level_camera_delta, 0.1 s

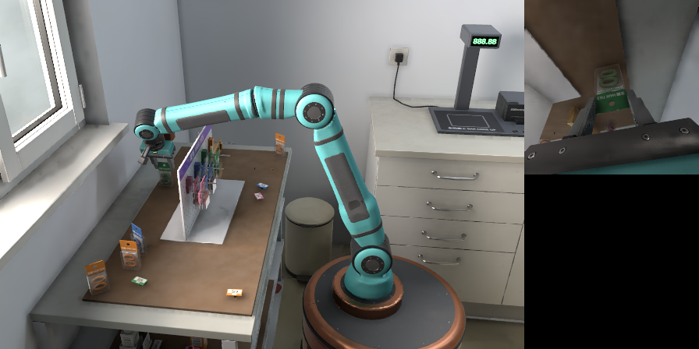R -368 858 1663, 8 90 42, -98 0 18, 49. Camera 1768, -1 48 88, 100 1 0

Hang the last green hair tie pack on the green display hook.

R500491500500500500498
